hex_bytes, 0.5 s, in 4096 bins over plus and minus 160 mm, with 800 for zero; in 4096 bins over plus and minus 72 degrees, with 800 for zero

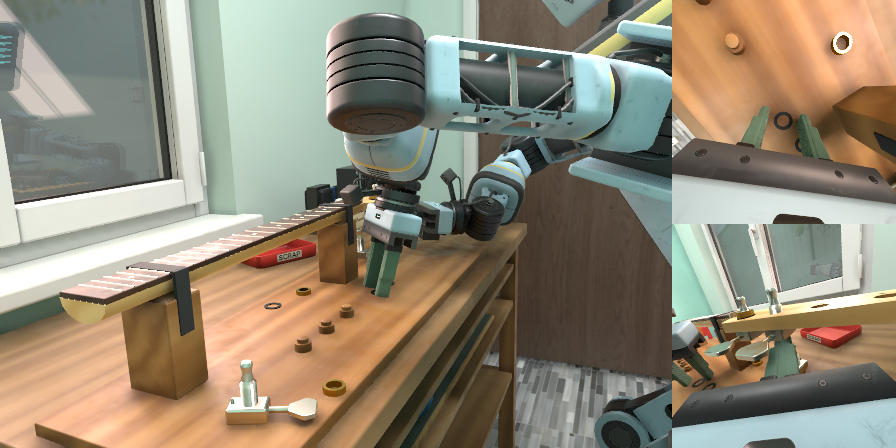R 86 188 1035, -98 -11 -16, -16 -1 99, 0. L 52 257 807, -26 96 -8, -30 -1 95, 41. Base. Camera 286, -1 19 98, 100 5 0

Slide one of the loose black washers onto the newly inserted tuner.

8058037FE800800800FFF8028028017FE80B800CD9800800800
